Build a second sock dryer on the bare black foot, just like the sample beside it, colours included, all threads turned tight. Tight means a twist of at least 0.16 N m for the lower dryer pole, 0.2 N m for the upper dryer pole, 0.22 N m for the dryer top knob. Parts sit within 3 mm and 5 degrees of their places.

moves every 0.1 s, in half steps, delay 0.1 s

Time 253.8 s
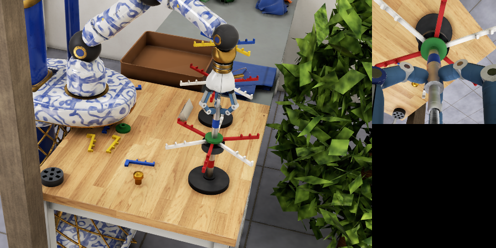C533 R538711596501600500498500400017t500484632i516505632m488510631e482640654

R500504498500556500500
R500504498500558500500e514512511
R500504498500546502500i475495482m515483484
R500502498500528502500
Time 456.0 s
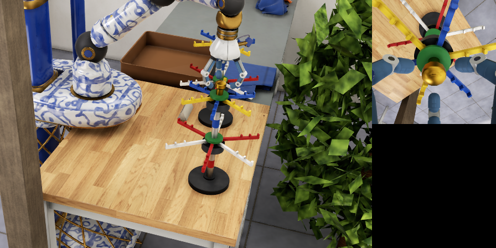C533 R538683596499600499510499401063t500461641i535520642m465520642e489641658

R464430524
R444446538
R431466548
R434484544t500499500
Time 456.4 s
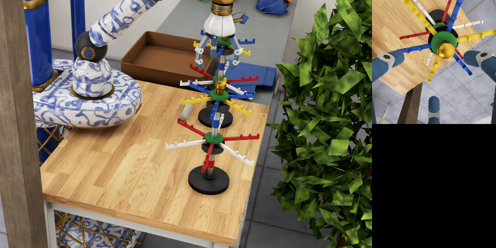C533 R531668601500600499510499401088t500448647i545526646m455526647e483635661

R447494535
R471498520
hold
hold
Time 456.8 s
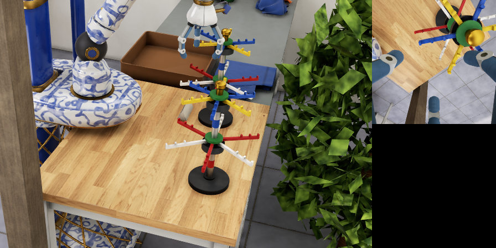C533 R520665609500600499510499401089t500447647i545526646m455526647e473627671

hold
hold
hold
hold
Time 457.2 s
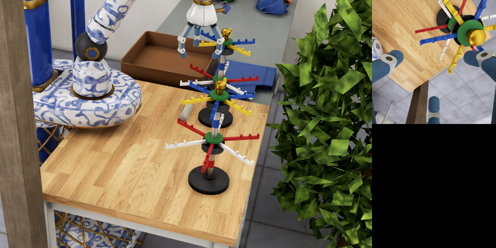C533 R520666609499600499510499401089t500447647i545526646m455526647e473627671

hold
hold
hold
hold
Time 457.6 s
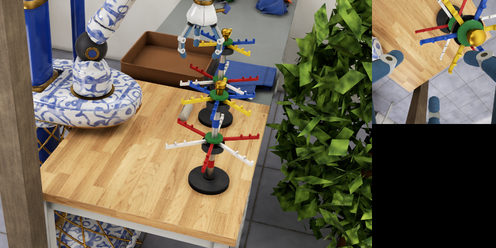C533 R520666609499600499510499401089t500447647i545526646m455526647e473627671

hold
